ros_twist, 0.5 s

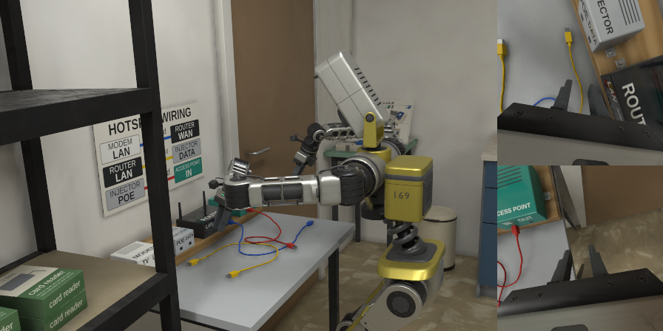R 448 -299 949, 45 0 -89, 0 -100 0, 31. L 515 178 889, 22 36 -90, 85 -53 0, 31. Base. Camera -400 1509 1476, 49 -84 -23, -87 -50 -5

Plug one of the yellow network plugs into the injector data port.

right_twist: {linear: {x: 0.000, y: 0.000, z: 0.000}, angular: {x: 0.00, y: 0.00, z: 0.00}}
right_gripper: {position: 0.031}
left_twist: {linear: {x: -0.010, y: 0.170, z: -0.018}, angular: {x: -0.01, y: -0.01, z: 0.60}}
left_gripper: {position: 0.031}
cmd_vel: {linear: {x: 0.000, y: 0.000}, angular: {z: 0.000}}
